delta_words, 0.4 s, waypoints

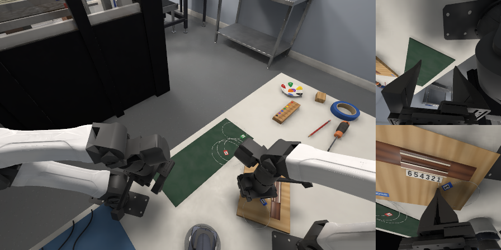R 247 614 220, -4 100 -2, 11 -1 -99, 0. L -119 562 233, 24 93 27, -84 6 54, 75. Camera 642, 0 76 65, 100 0 0

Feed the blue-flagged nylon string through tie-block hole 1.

R right 2 near 1 ccw 1 L right 0
